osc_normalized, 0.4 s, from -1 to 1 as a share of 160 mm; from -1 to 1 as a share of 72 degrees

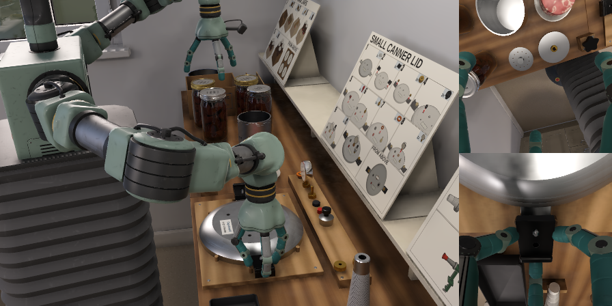R 393 -414 37, -3 -10 -99, 76 -65 4, 44, tips 0 -30 146, 27 15 146, -25 15 146. L 459 160 299, 0 0 -100, 0 -100 0, 142, tips 0 82 147, 71 -41 147, -71 -41 147. Base. Camera 129 -1177 673, 24 87 -43, 96 -29 -5

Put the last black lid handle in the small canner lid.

[0.000, 0.004, -0.014, 0.000, 0.000, 0.000, 0.59, 0.000, -0.013, 0.007, 0.014, 0.014, 0.007, -0.019, 0.010, 0.009, 0.000, 0.000, 0.000, 0.000, 0.000, 0.000, -1.00, 0.000, 0.000, 0.000, 0.000, 0.000, 0.000, 0.000, 0.000, 0.000, 0.000, 0.000, 0.000]
